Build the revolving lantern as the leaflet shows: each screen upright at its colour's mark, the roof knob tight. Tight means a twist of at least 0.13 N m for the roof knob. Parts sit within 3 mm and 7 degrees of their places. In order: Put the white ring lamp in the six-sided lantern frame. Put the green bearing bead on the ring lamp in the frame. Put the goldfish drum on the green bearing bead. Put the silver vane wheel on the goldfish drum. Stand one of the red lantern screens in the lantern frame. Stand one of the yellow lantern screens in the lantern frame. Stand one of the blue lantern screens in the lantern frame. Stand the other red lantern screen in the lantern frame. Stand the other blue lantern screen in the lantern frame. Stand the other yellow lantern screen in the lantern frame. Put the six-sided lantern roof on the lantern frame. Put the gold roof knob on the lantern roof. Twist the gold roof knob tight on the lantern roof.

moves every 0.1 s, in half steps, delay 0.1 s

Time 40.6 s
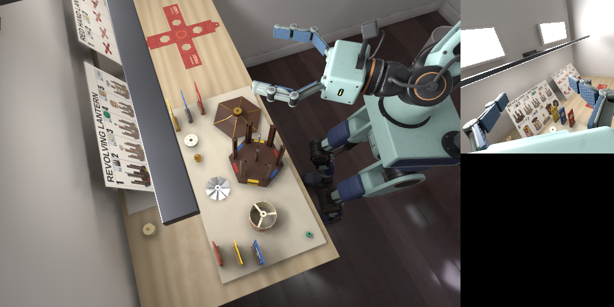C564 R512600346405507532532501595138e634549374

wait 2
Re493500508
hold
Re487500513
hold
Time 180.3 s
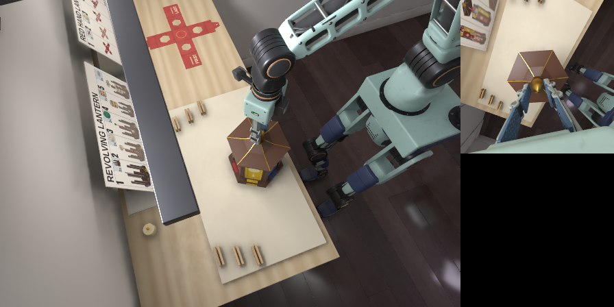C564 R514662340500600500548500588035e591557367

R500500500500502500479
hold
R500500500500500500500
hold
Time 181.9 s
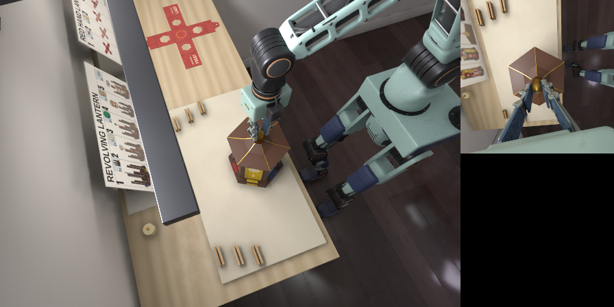C564 R514662340500600500591500541023e592557364

R501506498500606500500
R501506498498604499500
R499506497498604499500
R499506497500608500500
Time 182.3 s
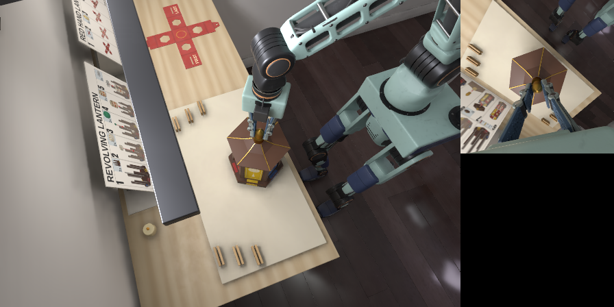C564 R514662340500600499594500466023e593557362

R499506497500606500500e503504476
R499506497498606499500
R499506497498604499500
R498506499498604499500
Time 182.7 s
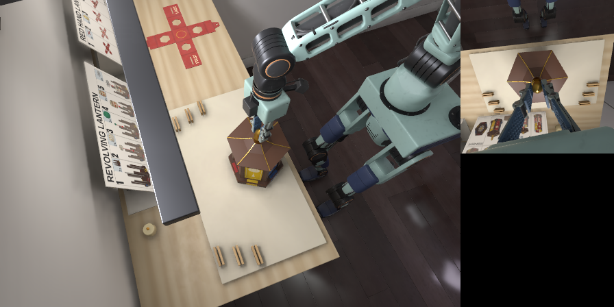C564 R515662340499600500541500409023e594557358

R498504499498606499500
R498504499498606499500
R498504499498604499500
R498504499498608499500
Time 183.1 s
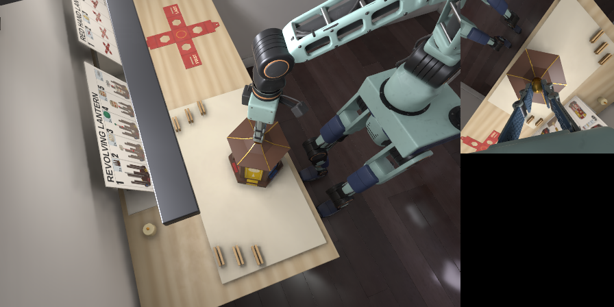C564 R515662340500600500466500406023e595558354

R498504499498606499500
R498504499499606502500e507506473
R500504500500604500500
R500504500500606500500
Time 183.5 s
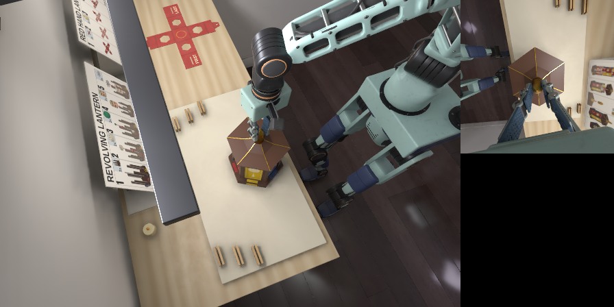C564 R514662340500600499409500459023e595559350

R500504500500604500500
R500504500500604500500
R500504500500602500500
R500502500500590500500
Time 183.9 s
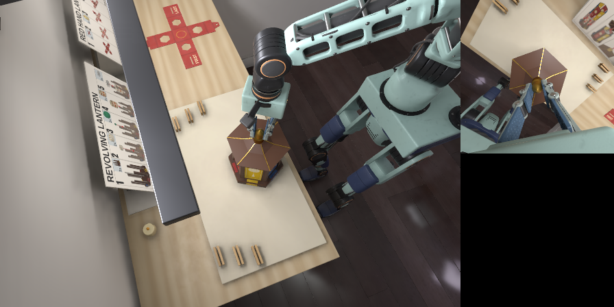C564 R514662340500600499406500534023e597561345

R500502500500570500500
R500502500500548500500
R500502500500530500500
hold
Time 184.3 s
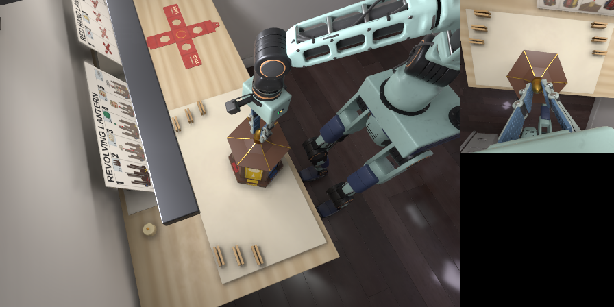C564 R514662340499600500437500578023e598562340

R500502500500504500500
hold
hold
R500500500500486500511
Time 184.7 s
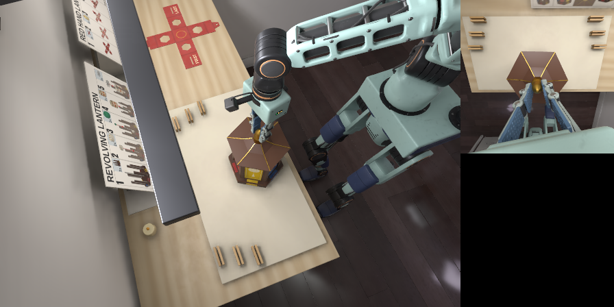C564 R514662340499600500442500581023e598562340

R500498500500468500500
R500498500500436500500
R500498500500408500500
R500500500500398500500e495492524
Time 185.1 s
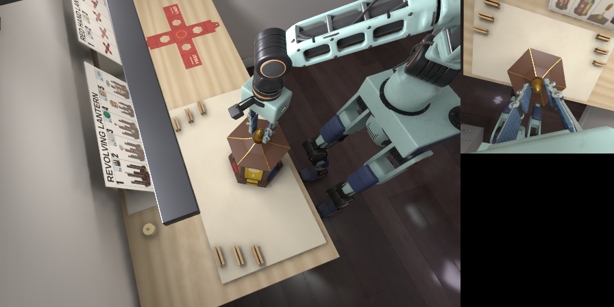C564 R515662340500600500417500556035e597561342

R498500499500394500500
R498500499500394500500
R500500500500392500500
R500500500499394502500
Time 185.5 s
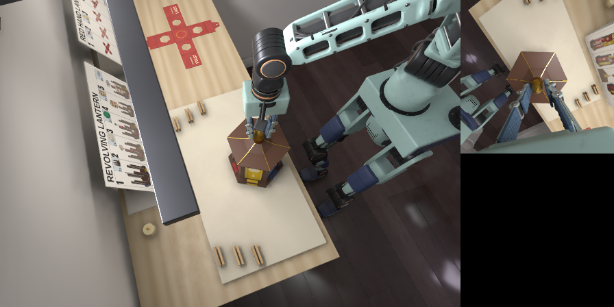C564 R514662340500600499402500479035e596560348

R500500500499396502500
R502500501502394501500
R500500500502394501500
R500500500500394500500
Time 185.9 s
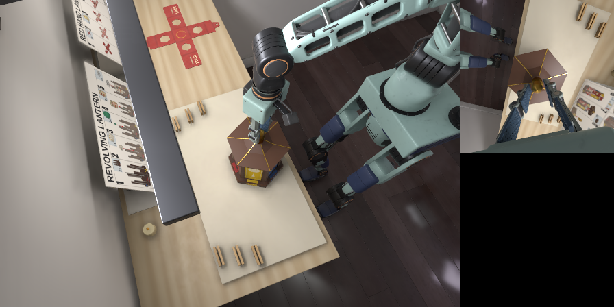C564 R514662340500600500447499415035e595558353

R500500500500394500500
R500500500500394500500
R500500500500392500500
R500500500502394501500
